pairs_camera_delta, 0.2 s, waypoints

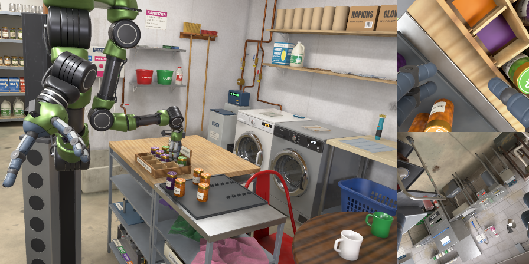R -284 63 643, 26 77 -59, 94 -35 -5, 126, tips 0 -75 146, 12 74 147, -12 74 147. L -116 124 1781, -9 97 25, 24 -22 94, 57, tips 0 37 145, 12 -36 146, -12 -36 146. Base. Camera 1549, 8 -96 -25

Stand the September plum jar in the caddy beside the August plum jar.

R: position x=+0 y=+0 z=+0 | L: position x=-1 y=+19 z=-67 rotation rx=-0.3 ry=-0.3 rz=-0.1 grip=+1 thumb thumb_x=+0 thumb_y=+0 thumb_z=+0 index index_x=+0 index_y=+0 index_z=+0 middle middle_x=+0 middle_y=+0 middle_z=+0 | base forward=+0 left=+0 turn_left=+0.0
